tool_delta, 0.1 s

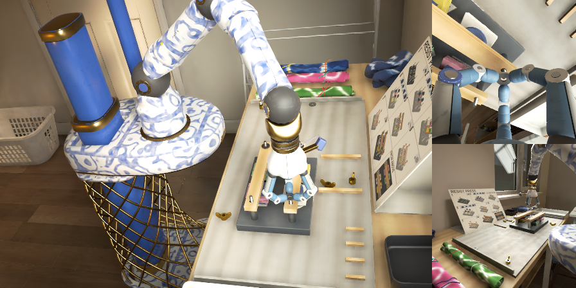R 46 721 745, -2 100 -2, -8 -2 -100, 18, tips 0 -17 132, 14 8 132, -14 8 132. Base. Camera 830, -11 58 81, 98 18 0

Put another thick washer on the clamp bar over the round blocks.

R500500504500500500485t500502499i496498498m504498498 B500500500
